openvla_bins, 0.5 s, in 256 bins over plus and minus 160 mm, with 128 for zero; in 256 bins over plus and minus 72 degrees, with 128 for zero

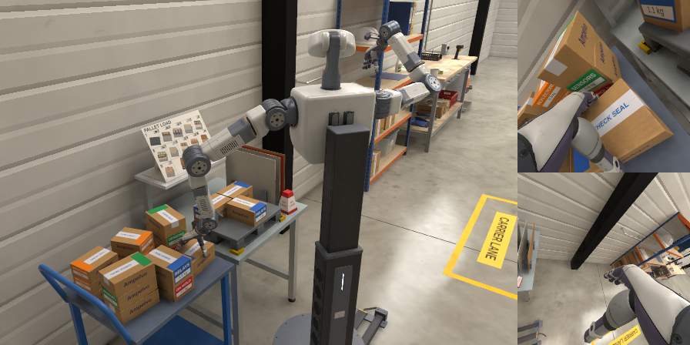R 560 -519 2122, 1 91 41, -28 -39 87, 96, tips 15 -12 123, 21 106 124, 4 106 125, -13 107 122, -28 104 102. L -300 365 1942, -3 95 30, 88 17 -45, 96, tips 15 17 120, 21 -113 120, 4 -110 124, -12 -110 120, -28 -104 102. Base. Camera 1202, -1 -91 -41

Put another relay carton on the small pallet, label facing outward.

128 128 128 128 128 128 255 128 128 128 128 128 128 128 128 128 128 128 128 128 128 128 130 109 121 128 126 127 255 127 129 128 128 129 128 128 128 128 128 128 128 128 128 128 128 128 128
